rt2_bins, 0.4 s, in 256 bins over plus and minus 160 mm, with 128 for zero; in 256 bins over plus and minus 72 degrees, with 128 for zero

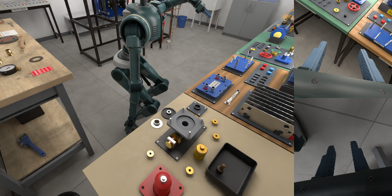R 7 -369 275, -27 1 -96, 0 -100 -1, 30. L 464 382 1045, 84 0 -55, 0 -100 -1, 60. Base. Camera 385 -1056 1354, -22 71 -67, 95 30 1

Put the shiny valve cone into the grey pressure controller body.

0 128 128 128 128 128 128 186 128 128 128 128 128 128 115 154 181 133
